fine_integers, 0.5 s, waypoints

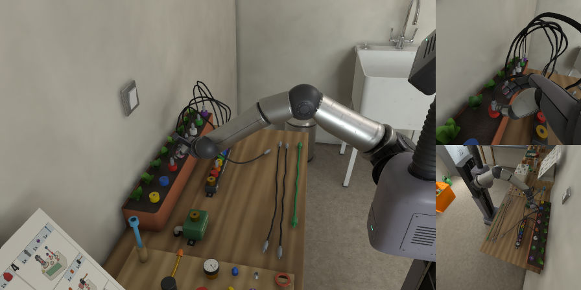R 703 -220 171, 73 -2 -68, 0 -100 3, 22, tips 13 22 104, 20 58 105, 5 56 105, -8 34 56. Base. Camera 325 628 808, 23 -80 -56, -97 -24 -5
70260,-21976,17073,28566,127,12471,2211,1283,2218,10406,1956,5780,10465,535,5598,10513,-841,3379,5560,0,0,0

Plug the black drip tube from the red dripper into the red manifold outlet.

57077,-33284,16410,26211,8983,13350,2185,1248,2173,10462,2034,5731,10541,528,5652,10549,-842,3355,5496,-4,-5,-1
